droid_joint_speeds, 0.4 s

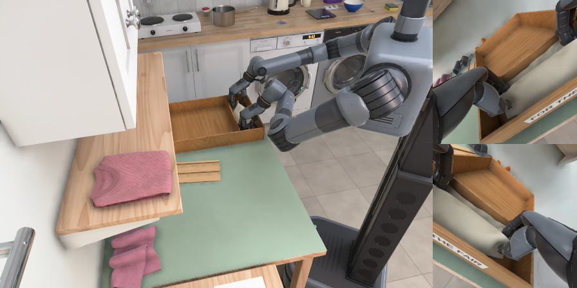R joints 38 49 -50 81 69 -43 -10, 651 -220 862, -1 1 -100, 78 63 0, 11, tips 17 33 124, 25 61 125, 6 60 125, -13 41 66. L joints 48 10 -76 80 15 -96 116, 532 -65 862, 1 -2 -100, -81 -58 1, 9, tips 17 -34 123, 25 -59 125, 6 -59 124, -13 -40 67. Torso joints 738. Base. Camera 131 982 1699, 37 -67 -64, -89 -45 -5

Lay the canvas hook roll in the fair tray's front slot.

[-0.01, 0.03, 0.02, 0.04, 0.01, -0.02, 0.01, 0.79, 0.001, -0.006, -0.001, 0.001, 0.007, 0.000, 0.000, 0.012, -0.001, 0.000, 0.000, 0.000, 0.00, 0.00, 0.01, 0.04, -0.01, -0.04, 0.00, 0.81, 0.000, 0.010, 0.000, 0.001, -0.011, 0.000, 0.000, -0.007, 0.000, 0.000, 0.000, 0.000, 0.000, 0.000, 0.000, 0.000]
